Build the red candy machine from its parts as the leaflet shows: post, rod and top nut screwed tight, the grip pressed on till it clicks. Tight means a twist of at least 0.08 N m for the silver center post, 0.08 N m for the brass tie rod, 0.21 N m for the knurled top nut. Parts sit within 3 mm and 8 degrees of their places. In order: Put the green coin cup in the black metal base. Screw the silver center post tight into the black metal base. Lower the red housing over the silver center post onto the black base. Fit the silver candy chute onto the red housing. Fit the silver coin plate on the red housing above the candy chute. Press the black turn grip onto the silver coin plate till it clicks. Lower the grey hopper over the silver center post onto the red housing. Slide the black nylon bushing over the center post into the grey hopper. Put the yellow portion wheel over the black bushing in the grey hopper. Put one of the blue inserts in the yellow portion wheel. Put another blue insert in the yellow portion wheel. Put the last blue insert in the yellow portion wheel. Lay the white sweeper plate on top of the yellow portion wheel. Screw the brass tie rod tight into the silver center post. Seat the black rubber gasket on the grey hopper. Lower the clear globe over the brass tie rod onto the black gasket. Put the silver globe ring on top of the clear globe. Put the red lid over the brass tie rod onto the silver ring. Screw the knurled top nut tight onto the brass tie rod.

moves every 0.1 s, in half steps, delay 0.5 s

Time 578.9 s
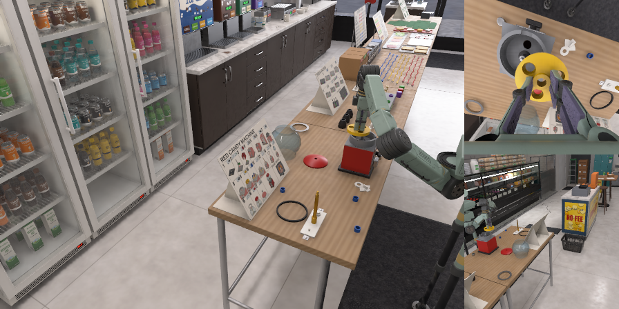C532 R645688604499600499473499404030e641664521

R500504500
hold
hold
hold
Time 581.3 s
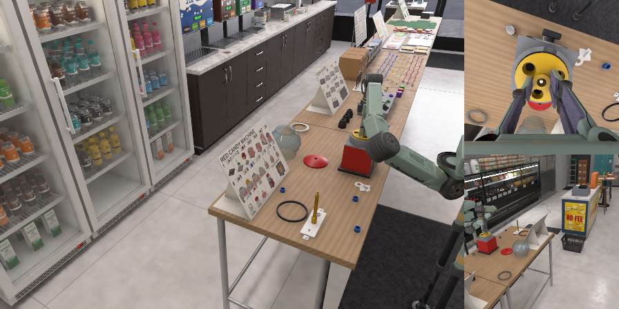C532 R650701608501600500474500403030e635673525

hold
R500500500500500500512
hold
hold
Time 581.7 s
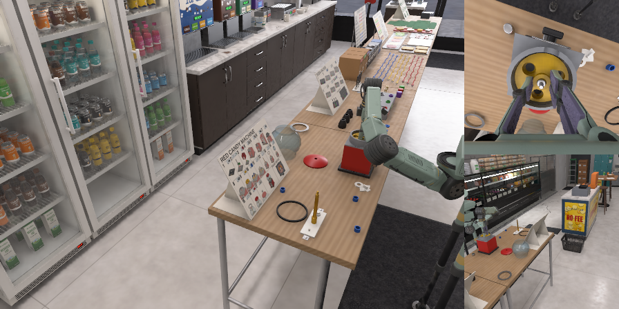C532 R650704608501600500474501403030e634675524

hold
hold
hold
R500490500
R497478499
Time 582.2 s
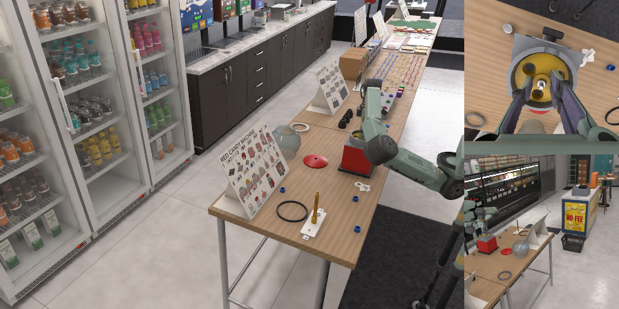C532 R650704608501600500474501403042e634675524

R492464494500498500500
R478454490500494500496
R453460479500488500500
R429474468498482501500
R409488460498478501500
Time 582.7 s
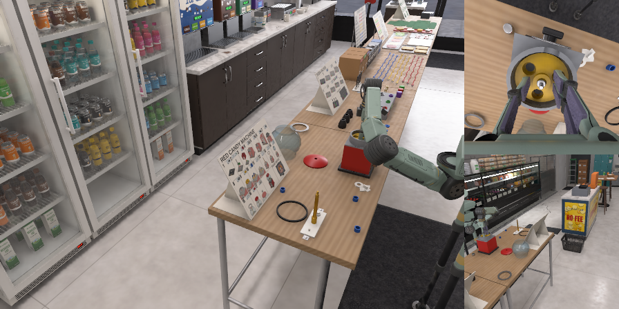C532 R650702608501600500474501403042e634674525

R400498457501476502500e500506460
R397508454501476502500e498510461
R397516454501476502500e496514468
R397528455498476501500e495520472
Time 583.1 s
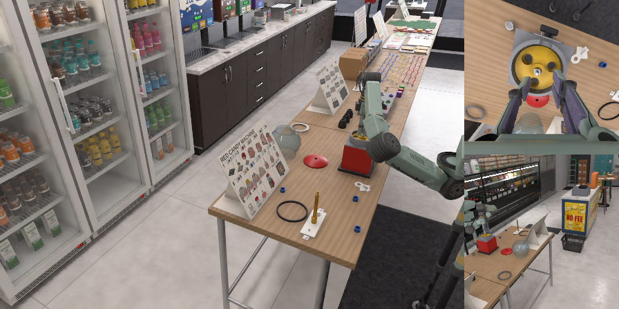C532 R641694604501600500482500402038e635672522

R402538458498476501500
R402542456499476503500
R404544457501476502500
R402546456501476502500
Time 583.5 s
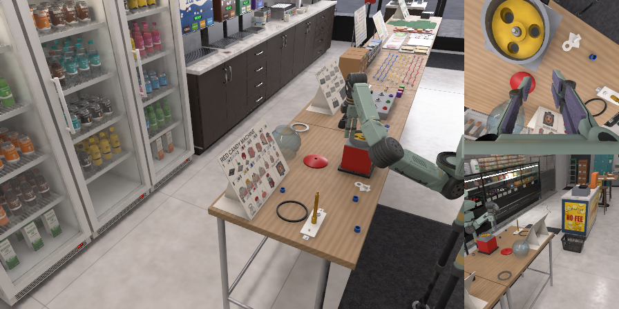C532 R622695595501600500497501400038e635674514

R402546458501478502500
R403544460499484503500
R402544458499488503500
R403544460
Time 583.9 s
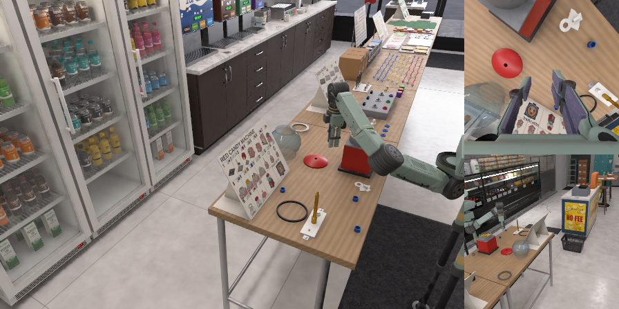C532 R602702586501600500514500401038e633680510

R403546460501498502500
R405548461
R411550464
R428554471
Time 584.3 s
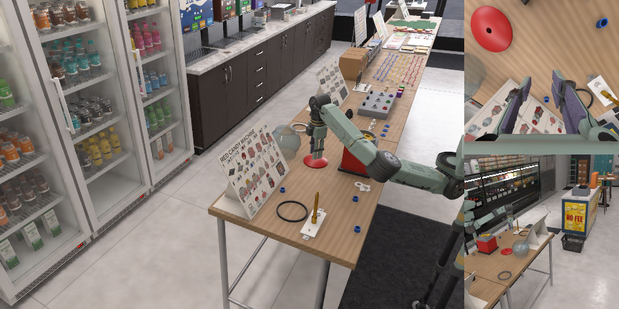C532 R579713576501600500529500404038e631685510

R447558479
R474546492
R489532497
R498514501
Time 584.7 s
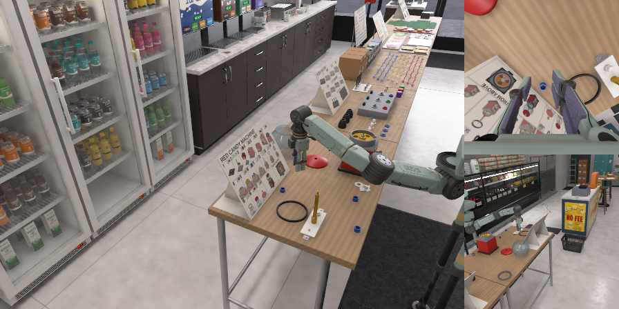C532 R561721568501600500530500405038e628690516

R501506502
hold
hold
hold
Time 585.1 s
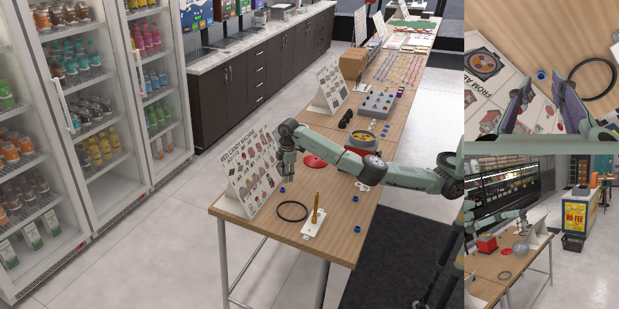C532 R552732564501600500530500405038e626695518

R501508502
R501518502
R501532502
R503540501
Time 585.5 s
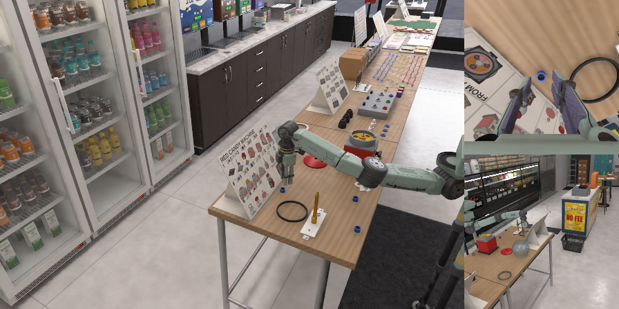C532 R552733564500600500530500405038e626695517

R501540502
R500536500
R500522500
R500512500
hold
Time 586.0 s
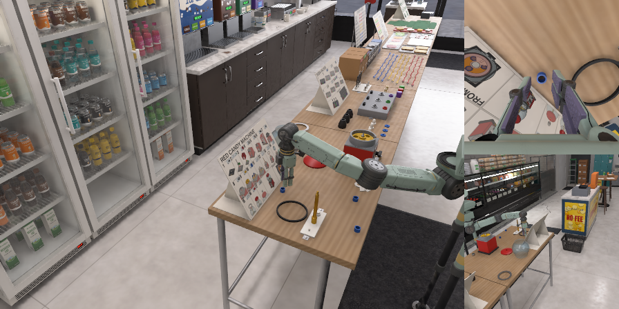C532 R552738564500600500530500405038e626698515

hold
R500500500500500500473
hold
hold
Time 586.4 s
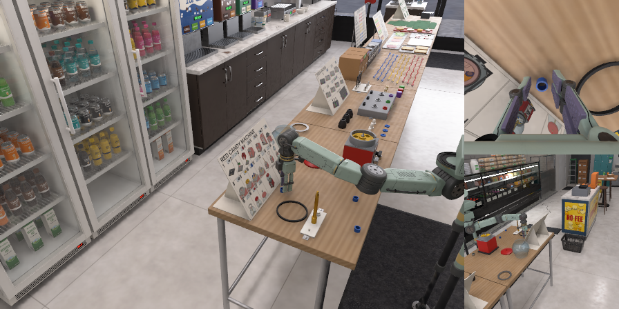C532 R552744564500600500530500405038e625701514

hold
hold
hold
hold
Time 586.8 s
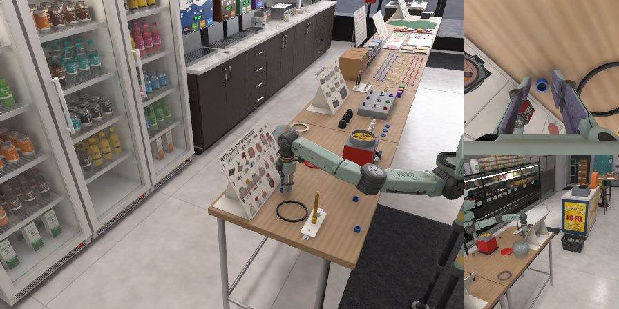C532 R552744564500600500530500405032e625701514

hold
hold
hold
R500492500
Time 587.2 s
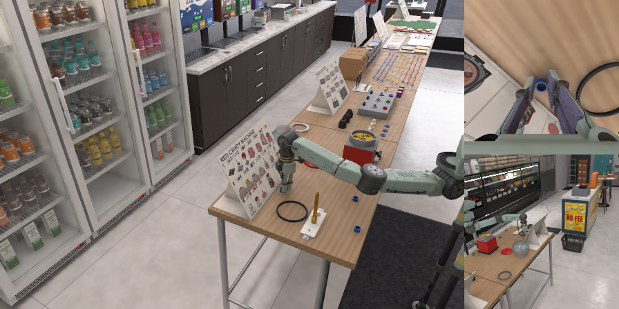C532 R552744564500600500530500405022e625701514

R503482501500502500500
R514464506500506500500
R529452512500510500500
R550442518500518500500
R567440525499526498500
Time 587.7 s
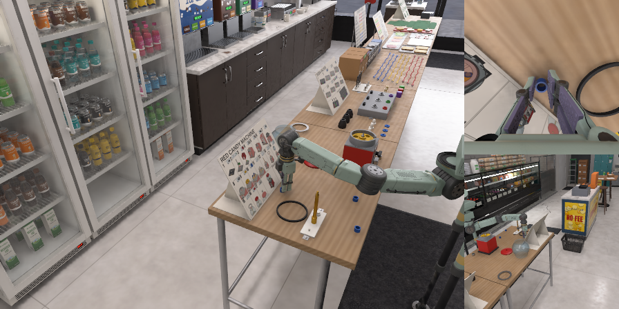C532 R552744564500600500530500405021e625701514

R579436529499532498500
R582436532499532498500
R583436530499532498500
R583436530501534497500
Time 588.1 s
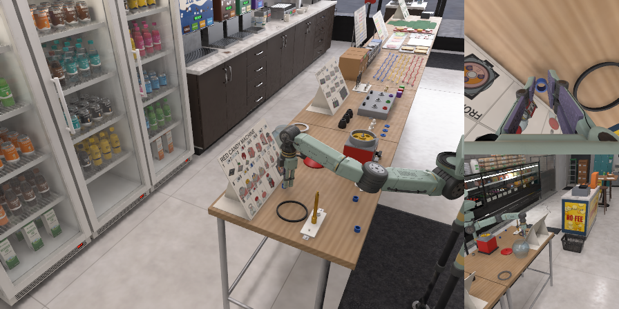C532 R558735567500600500522500403021e627696512

R581438530501532497500
R582438532499532498500
R584436532499534498500
R584436532499534498500
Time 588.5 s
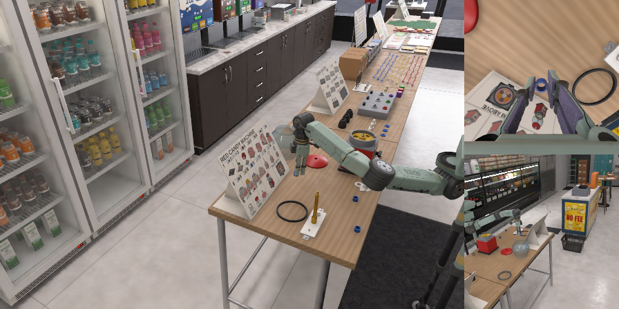C532 R573723572499600500503500400021e630690507

R582436532499532498500
R582436532499532498500e512462519
R582436532499528498500e521452519
R584440534501522497500e525448519
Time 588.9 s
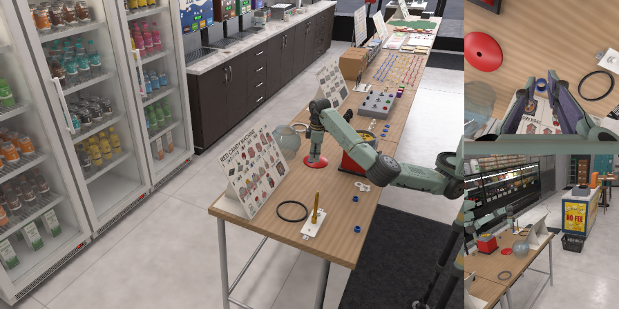C532 R590710579499600500479500402021e632683507

R582456539501514497500e520460523
R582472545
R584494553
R582514560500500500500
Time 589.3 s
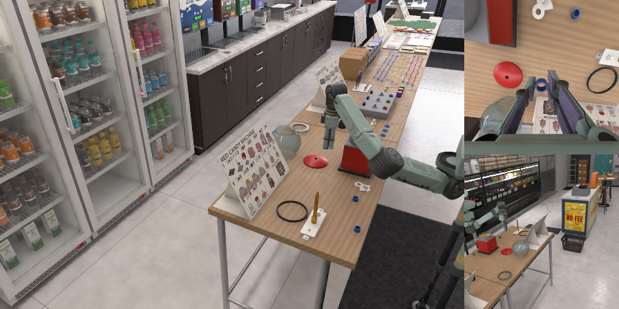C532 R607697585499600500457499410021e635675510

R581524562
R579528561
R562530547e488514540
R545530534e481526533
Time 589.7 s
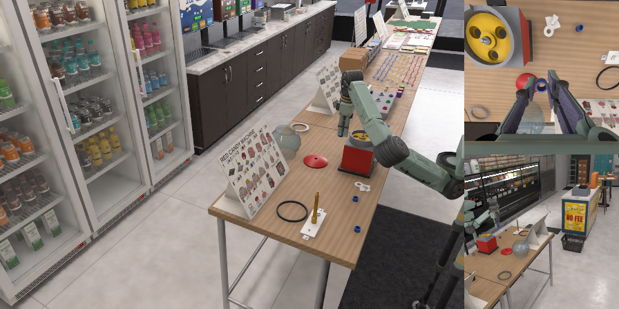C532 R627689595500600500450500413021e638668516

R523526520
R509518508
R500510500
hold
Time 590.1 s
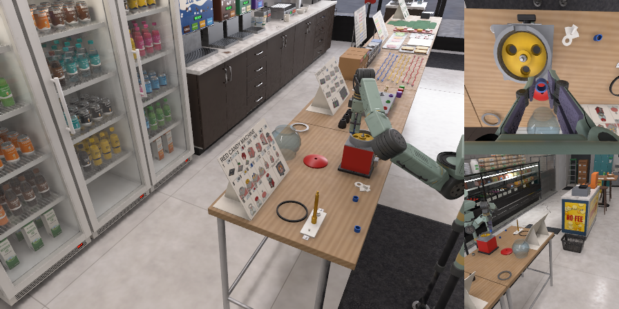C532 R642694608499600499450499414021e638668525

hold
hold
hold
hold
